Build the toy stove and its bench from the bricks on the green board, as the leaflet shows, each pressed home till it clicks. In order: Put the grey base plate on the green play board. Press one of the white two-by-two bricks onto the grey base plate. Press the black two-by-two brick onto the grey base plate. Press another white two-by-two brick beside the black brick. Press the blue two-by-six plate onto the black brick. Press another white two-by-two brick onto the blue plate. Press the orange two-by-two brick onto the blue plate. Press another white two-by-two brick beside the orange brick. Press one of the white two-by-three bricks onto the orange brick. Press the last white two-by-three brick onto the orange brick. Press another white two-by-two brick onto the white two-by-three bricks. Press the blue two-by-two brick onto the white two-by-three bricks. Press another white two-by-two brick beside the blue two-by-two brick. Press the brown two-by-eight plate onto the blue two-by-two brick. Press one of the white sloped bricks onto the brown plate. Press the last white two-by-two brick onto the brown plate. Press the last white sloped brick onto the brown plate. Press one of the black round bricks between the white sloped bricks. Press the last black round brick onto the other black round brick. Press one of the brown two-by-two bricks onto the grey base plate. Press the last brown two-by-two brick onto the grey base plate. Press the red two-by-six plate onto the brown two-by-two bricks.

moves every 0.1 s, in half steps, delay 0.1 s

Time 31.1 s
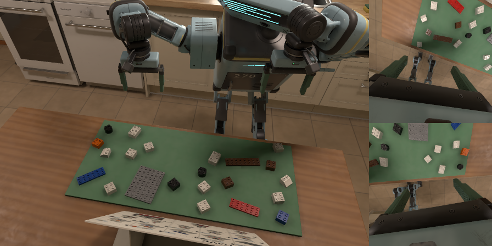C546 R463646423500600500400500502110e441610494 L570632407499600500400499503110e639603431

hold
B500498499
B501494498
B503489496
B504483493
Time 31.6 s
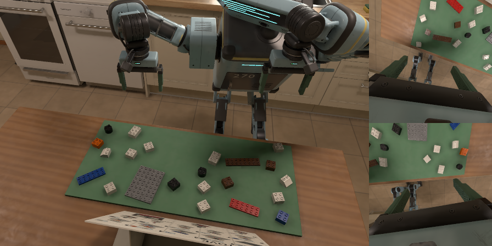C546 R461646423500600500400500503110e440610494 L568632407499600500400499503110e638603431

B505478491
B505474489
B506471488
B507468487
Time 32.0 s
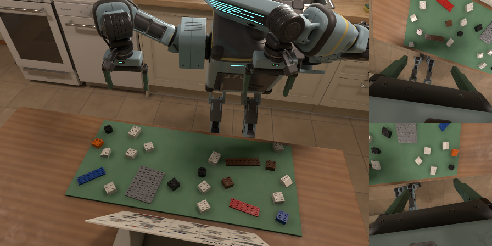C546 R447646424500600500400500506110e430610496 L555632405499600500400499506110e627603428

B507466486
B507464486
B507464486
B507465486
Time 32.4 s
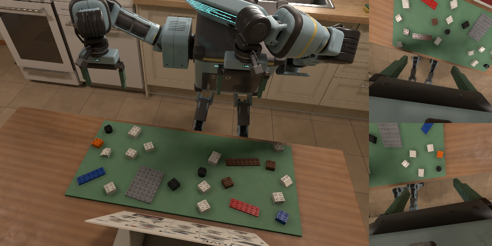C546 R428646427500600500400500510110e415610500 L534632404499600500401499510110e608603423

B507467486
B507470487
B506473489
B505477491
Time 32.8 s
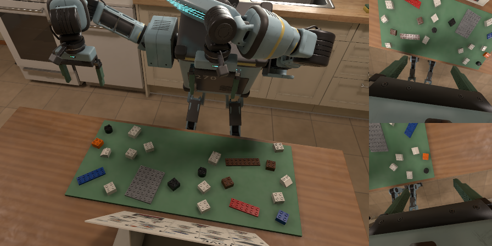C546 R410646431501600500401501514110e399610504 L515632403499600500401499514110e589603419

B504481493
B503487495
B501492497
hold
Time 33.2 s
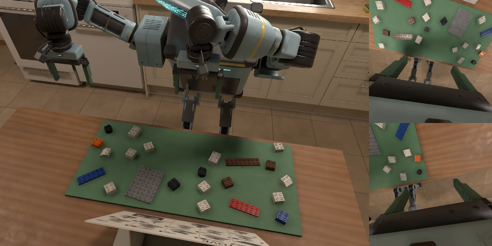C546 R400646433501600500401501516110e390610506 L505632403500600500401499516110e578603417

hold
hold
hold
hold
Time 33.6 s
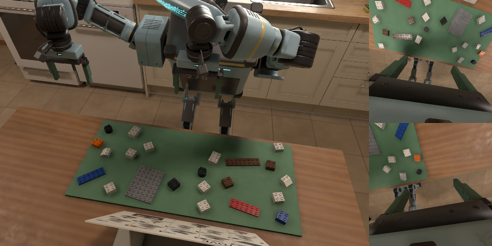C546 R401646433500600500401500516110e389610507 L505632403499600500401499516110e577603418

hold
hold
hold
R500492500e501490501 L500492500e496512490
R500476500e504472504 L500476503e487520479
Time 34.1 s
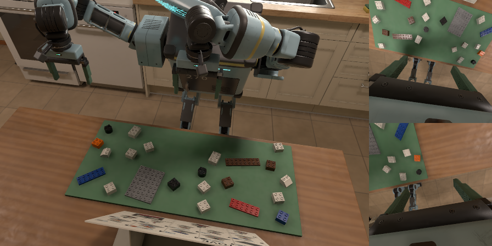C546 R401646433500600500401500516110e389610507 L505632403499600500401499516110e577603417

R501462501e506456506 L500462503e482512479
R501458501e506450506 L500458500e483498486
R500462500e507452504 L499462499e490482496
R499472499e504464501 L499474499e496478501
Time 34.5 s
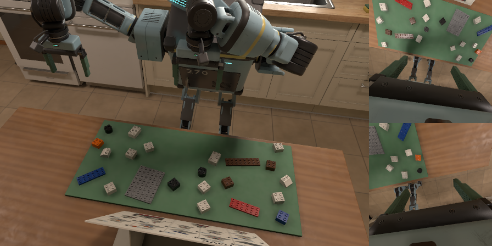C546 R401637433500600500401500516110e391602508 L505623403499600500401499516110e574605414

Re503482500 L500490497
hold
hold
R500498500
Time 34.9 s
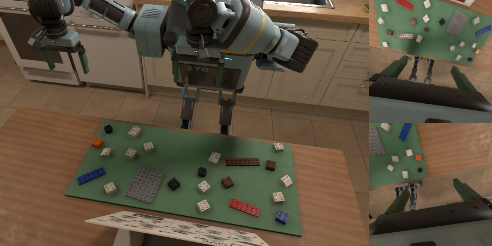C546 R401635433500600500401500516110e391597508 L505621403499600500401499516110e573602414

hold
E502500
E518499
E548497
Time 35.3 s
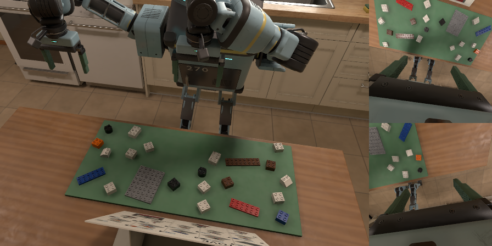C546 R401635433500600500401500516110e391597508 L505621403499600500401499516110e573602414

E582495
E607494
E616494
E606494
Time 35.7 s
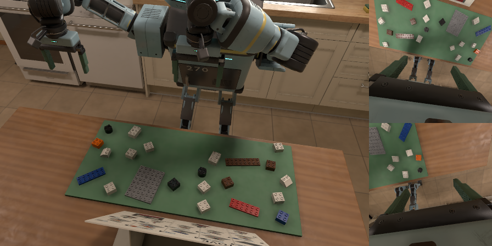C546 R401635433500600500401500516110e391597508 L505621403499600500401499516110e573602414

E578496
hold
hold
hold
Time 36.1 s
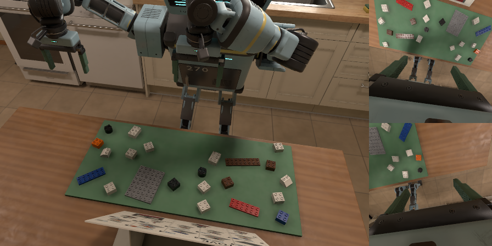C546 R401635433500600500401500516110e391597508 L505621403499600500401499516110e573602414

hold
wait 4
R496504502
R487508507500502500500
R479512514
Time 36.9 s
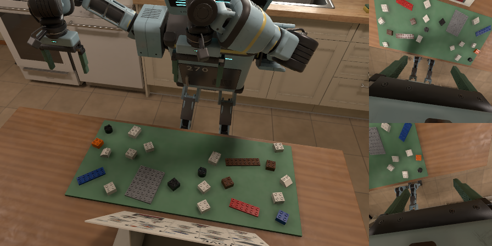C546 R400635433500600500401500516110e391597508 L505621403499600500401499516110e573602414

R472518519500504498500e488522521
R466526523e486528527
R464534525500502498500e483538530
R464542527500502496500e480546528
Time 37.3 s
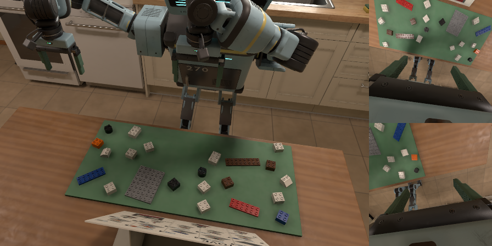C546 R394639437501600500402501518110e389602512 L505621403499600500401499516110e573602414

R466550527500502496500e480552528
R472558523500498496500e480560522
R480564518502494496500
R487568509502492496500 L500500500
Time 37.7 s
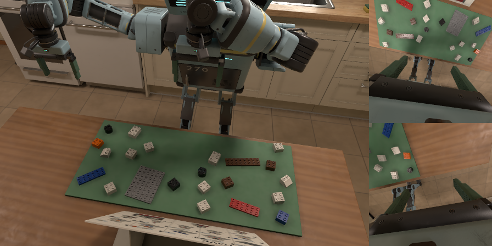C546 R387650443505600499402505518110e384614518 L505621403499600500401499516110e573602414

R496570500502490496500e484570497
R507570491502486496500e485574487
R519568484502482496500e486576477
R528560475500478498500
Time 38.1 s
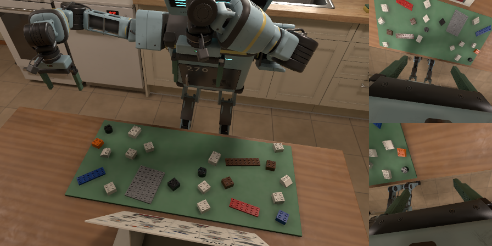C546 R387665443508600501401508510110e380630518 L505621403499600500401499516110e573602414

R535554469500476500500e494560460 Le500500500
R541548464498476502500e498554454
R542536460498476504500e499540450
R544532460498474504500e502532452
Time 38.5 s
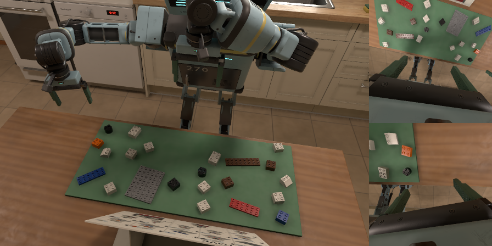C546 R394677437508600502401508493110e379643509 L505621403499600500401499516110e573602414

R541520462496476504500e504528453
R537516466497478506500e506524455
R533512471497482506500e506514459
R530506475499486506500e505506465
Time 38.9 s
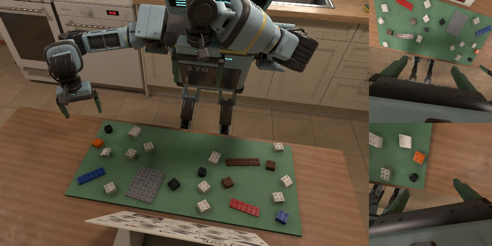C546 R403683428504600501404504474110e380650499 L505621403499600500401499516110e573602414

R522504482498488504500
R515502489498492502500
R508502495498496502500
R502500498
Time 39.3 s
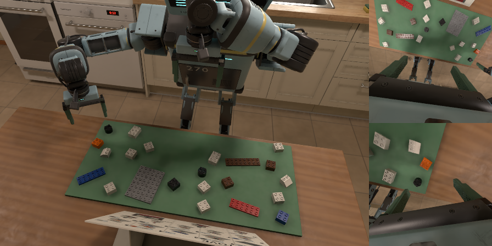C546 R408684424500600500406500465110e381651493 L505621403499600500401499516110e573602414

hold
hold
R515504487500504500500 L516516503500498500460e526500496
R531510471500508500500 L537534505500498500460e554498493
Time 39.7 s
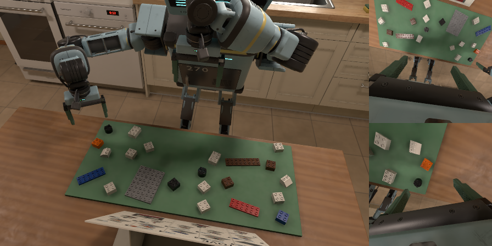C546 R409684423500600500406500465110e381652492 L505621403499600500401499516109e573602414

R550514451502516500500e517510440 L559552505500496500460e582498494
R565518440502522498500e521498426 L573568507500494500460e596512491
R574522429500526500500e530498415 L585580510502492500473
R578524427500528500500e538502412 L587584510502490500500
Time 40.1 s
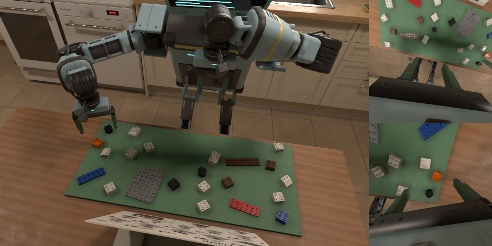C546 R421688412500600501402501478110e384653480 L519634405500600500401500512052e590603412

R579524424500530500500e548510411 L589584510500490500500
R581524424500530500500e554508413 L591586512500490500500
R581524422498530500500e557500418 L593586511502490500500
R579522422498532500500e563500422 L593586511502490500500
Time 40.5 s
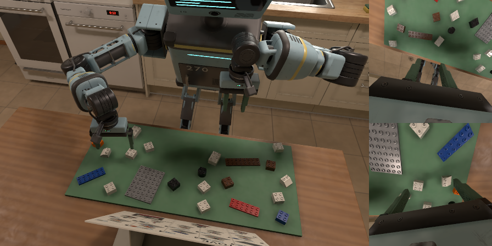C546 R439693396500600501400500500110e395655460 L539653407499600500400499505046e612613412

R579522424500530498500e571506425 L591586512500490500500
R580524426500528498500 L589586512500492498500
R570522433498524500500 L589584510502492498500
R559518442498518500500 L589584510502490500500
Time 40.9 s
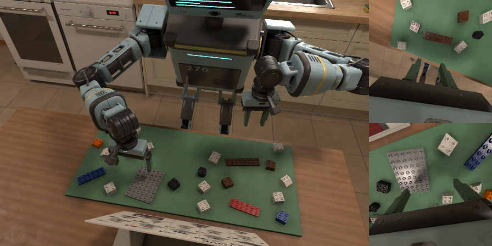C546 R456698379501600501403500523110e410656443 L559672409500600500400500497046e633625419

R540512460498512498500 L591586512500490500500
R526508476500508500500 L589584512500492498500
R511504489500504500500 L579574511500492498500
L567562508500494500500
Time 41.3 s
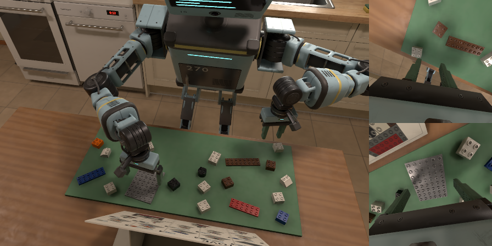C546 R464700371501600501405500531110e422656435 L579691411500600500400500490046e651637433

R498500500 L549546506500496500500
L529528505
L512512501
L504504500
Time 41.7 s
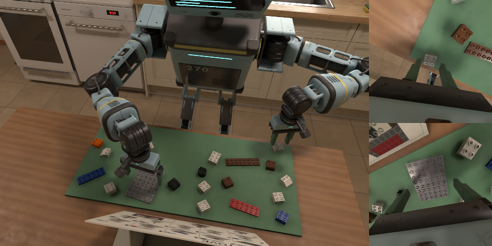C546 R464700371501600501405501532110e422656435 L588700412500600500401500488046e658641443

hold
hold
R502508500
R502518498500500502500
R502528498
